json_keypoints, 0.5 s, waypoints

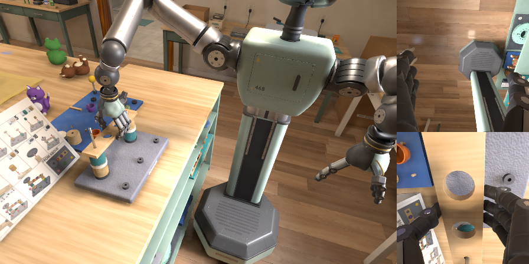R 381 -549 1004, 1 -8 -100, -4 100 -8, 52, tips 0 -36 145, 23 34 146, 0 34 146, -23 34 146. L 415 251 1092, 0 0 -100, 0 -100 0, 126, tips 0 76 145, 23 -74 147, 0 -74 147, -23 -74 147. Base. Camera 980 -34 1611, -75 -22 -63, -33 94 7
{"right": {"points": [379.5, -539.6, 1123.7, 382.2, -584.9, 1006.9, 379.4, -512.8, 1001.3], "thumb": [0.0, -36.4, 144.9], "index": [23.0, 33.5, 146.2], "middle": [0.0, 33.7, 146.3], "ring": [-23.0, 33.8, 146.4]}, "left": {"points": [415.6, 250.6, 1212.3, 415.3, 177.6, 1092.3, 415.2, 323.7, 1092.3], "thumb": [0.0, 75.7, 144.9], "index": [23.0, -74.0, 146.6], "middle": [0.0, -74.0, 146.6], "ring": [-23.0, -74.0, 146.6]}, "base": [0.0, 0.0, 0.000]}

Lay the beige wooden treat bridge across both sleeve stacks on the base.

{"right": {"points": [379.3, -539.5, 1123.8, 383.2, -620.1, 1009.7, 377.9, -477.2, 998.6], "thumb": [0.0, -74.4, 145.7], "index": [23.0, 97.3, 133.5], "middle": [0.0, 71.5, 147.0], "ring": [-23.0, 100.0, 130.8]}, "left": {"points": [415.6, 250.4, 1212.3, 415.4, 177.4, 1092.3, 415.3, 323.5, 1092.4]}, "base": [-0.2, 0.0, 0.000]}
